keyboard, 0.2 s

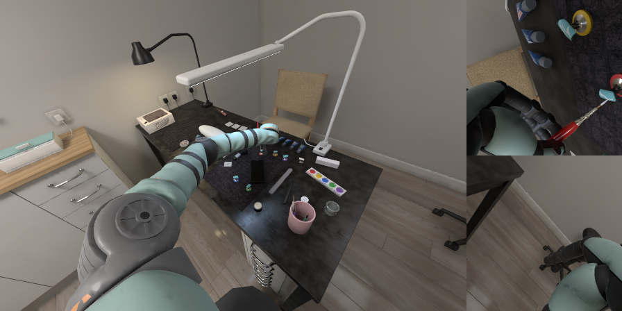R 422 449 2, 0 100 0, 71 0 70, 81, tips 13 -10 103, 18 89 104, 3 90 105. L 84 502 680, -55 55 63, -82 -22 -52, 5, tips 13 -29 105, 21 -45 106, 6 -48 106. Base. Head 46 35. Camera 586, -8 66 74, 99 12 0

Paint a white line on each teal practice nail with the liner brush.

L> d2 w3 x5
